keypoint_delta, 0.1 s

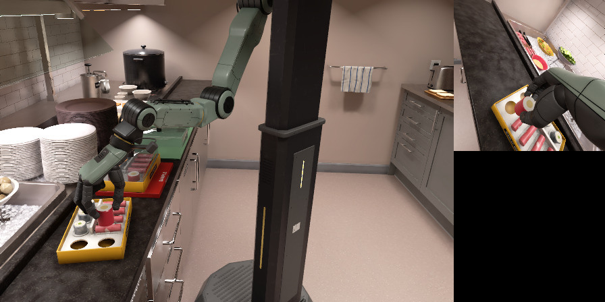R -310 494 814, 1 100 2, -82 2 -58, 36, tips 19 30 149, 31 84 150, 8 85 150, -13 51 69. Base. Camera 1510, 1 37 93, 100 -2 0

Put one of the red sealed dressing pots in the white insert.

R502524484484501489510499505t502508499i499496499m500497499r500500500 B500500500
